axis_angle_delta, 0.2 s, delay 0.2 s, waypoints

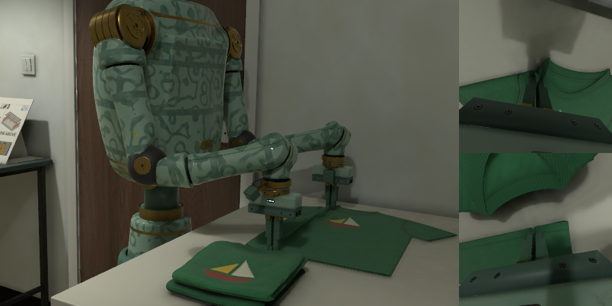R 415 -143 795, 1 0 -100, -100 0 -1, 4. L 414 283 794, 0 1 -100, 100 0 0, 5. Base. Camera 839 -1151 1165, -47 87 -15, 88 48 3

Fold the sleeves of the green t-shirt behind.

right position: 0.0 -0.1 -0.1; rotation: -0.71 0.67 -0.22 0.5; gripper: 0.6
left position: 0.1 0.0 -0.1; rotation: -0.87 -0.48 -0.16 0.2; gripper: 0.6
base: 0.0 0.0 0.0
